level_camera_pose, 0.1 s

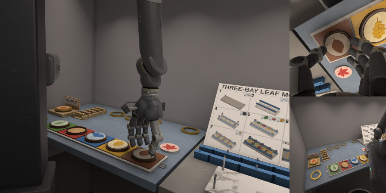R 25 301 676, 0 100 0, -50 0 86, 59, tips 0 -42 176, 30 40 178, 0 40 178, -30 40 178. Base. Camera 358, 1 19 98, 100 -7 0
R506575419500600500450500586059t500500500i500500500m500500500r500500500 B500500500

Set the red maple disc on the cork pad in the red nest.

R512573425500600500456500590061t500499500
